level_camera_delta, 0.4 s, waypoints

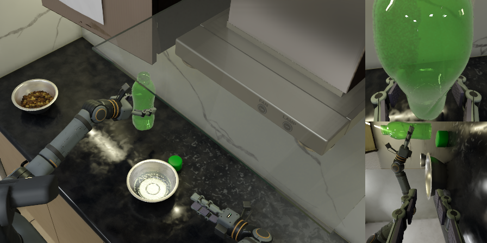R 102 1265 797, -77 11 63, 8 99 -7, 34. L -81 1225 1184, 69 42 59, 64 5 -77, 73. Camera 2211, 3 74 67, 100 -4 0

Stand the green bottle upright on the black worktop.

R500500499500500500500 L503521506496499497494
